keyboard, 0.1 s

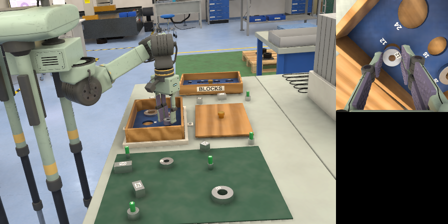R -35 446 1052, 0 100 0, -75 0 67, 33. Base. Camera 1357, -3 38 93, 100 8 0

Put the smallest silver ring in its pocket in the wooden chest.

> a1 f1 x10
